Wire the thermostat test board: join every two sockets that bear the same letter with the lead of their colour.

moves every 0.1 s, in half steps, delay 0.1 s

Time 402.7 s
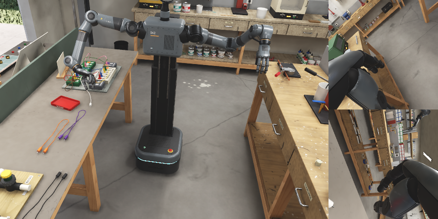C534 R385730641518572433598479504009t517529624i525564625m506544575r487540566e379640729 L655676633500600501513499599096t517513622i529394623m506393625r482393621e630676725

hold
hold
R499544502
R497588500
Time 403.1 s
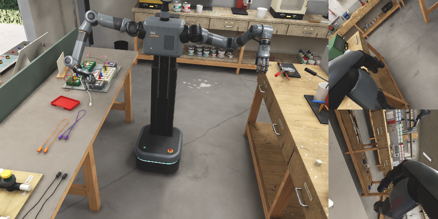C534 R385730641518571432598479504009t517529624i525564625m506544575r487540566e379640729 L655676634500600501513499599096t517513622i529394623m506393625r482393621e630676724

R497608500
R496600502502502501500
R498562503
R500520503
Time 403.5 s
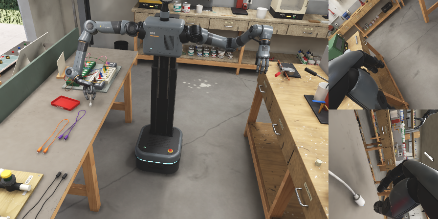C534 R384752641518572433598478503009t517529624i525564625m506544575r487540566e378654723 L655676633501600501513499599096t517513622i529394623m506393625r482393621e630676724

R502500501499500502500
hold
hold
hold
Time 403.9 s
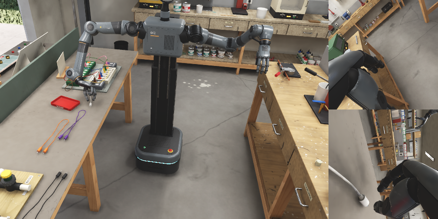C534 R384752641517572432598479503009t517529624i525564625m506544575r487540566e378656723 L655676633500600501513499599096t517513622i529394623m506393625r482393621e630676724

hold
hold
R499498502
hold
